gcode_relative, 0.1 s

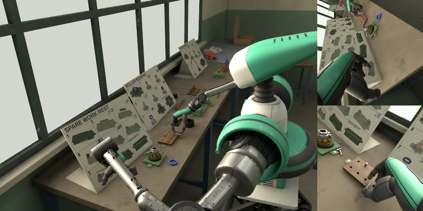R 457 -277 42, -1 33 -94, 95 31 10, 14, tips 15 26 125, 15 66 126, 6 43 74, -10 40 66, -22 39 60. L 496 283 147, 42 6 -91, -2 100 6, 39, tips 15 -10 125, 15 -83 126, 6 -44 74, -10 -40 66, -22 -39 59. Base. Camera -14 896 782, 40 -81 -42, -90 -43 -3

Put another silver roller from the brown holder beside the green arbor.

T1 G91 G1 X-0.9 Y-0.2 Z0.4 A0.9 B0.7 C-5.8 S8.6
T1 M100 (thumb) 0.1 3.7 0.0
T1 M100 (index) 0.0 -1.6 0.0
T2 G91 G1 X0.0 Y0.0 Z0.0 A0.0 B0.0 C0.0 S38.6
